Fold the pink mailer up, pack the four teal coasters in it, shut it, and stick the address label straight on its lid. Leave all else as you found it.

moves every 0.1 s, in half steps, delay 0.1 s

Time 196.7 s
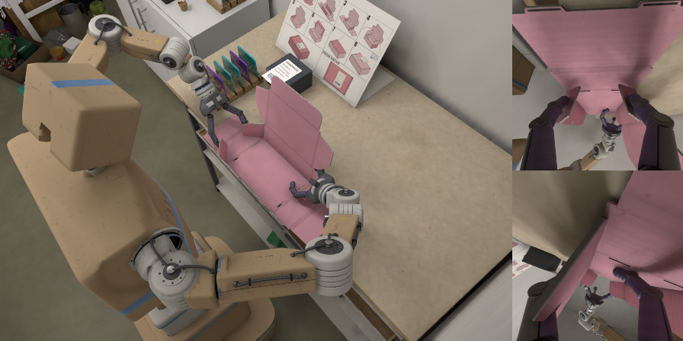C558 R504773413453554571434532432046t500468646i500531646e515702319 L453768451544572446577501563094t500557649i500447651e369697493

L504498493499500501500i500496499
L504498493t500497498i500492498
L505498491500500503500t500495499i500497499
L507498490t500492499i500508500
L508500488501500501500t500490500i500518501
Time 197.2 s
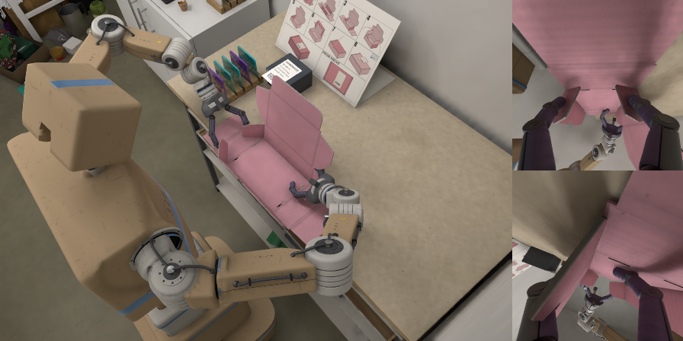C558 R504773413453554570434532432047t500468646i500531646e515702319 L454768449543572446577502563096t500555647i500442648e371697492

Rt500504499 L509502487501500501500t500484500i500528500
L508502488t500486500i500519500
L511502485500500503500t500486498i500518496
L515504481502500504500t500496499i500508496
L523506472504500504500t500501500i500502498
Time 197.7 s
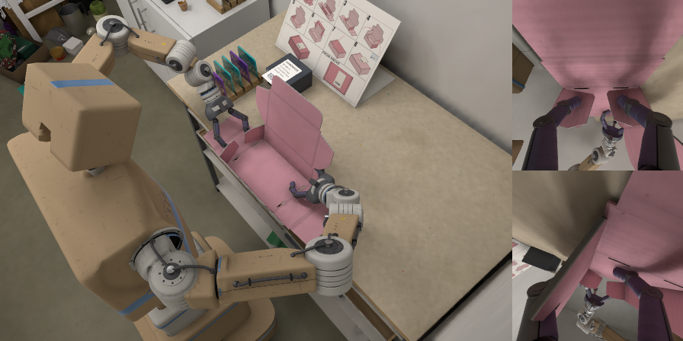C558 R504773413453554570434532432047t500468646i500531646e515702319 L457769446541574446577503563050t500536646i500469647e375697492

L532508459506500505500t500505501i500495500
L530506457506500505500t500509500i500485501e556492480
L521504468506500505500t500514500i500480501
L513502479506500503500t500508500i500484500
L511502485504500501500t500513500i500483500
